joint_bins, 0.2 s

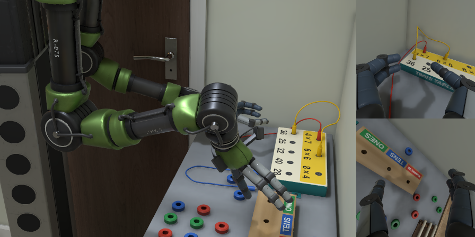R joints 20 -11 122 25 -105 39, 467 -315 142, 58 -21 -79, 35 -81 47, 126, tips 0 -75 146, 12 74 147, -12 74 147. L joints -4 -18 91 108 -32 -16, 543 158 101, 98 11 -16, 12 -99 5, 58, tips 0 39 136, 12 -37 137, -12 -37 137. Torso joints 695. Base. Camera 294 -1109 713, -1 90 -44, 100 1 0

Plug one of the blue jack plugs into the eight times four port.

128 128 128 128 128 128 255 128 128 128 128 128 128 128 128 128 111 123 143 133 156 157 119 128 128 128 128 128 128 128 128 128 128 128 128 128
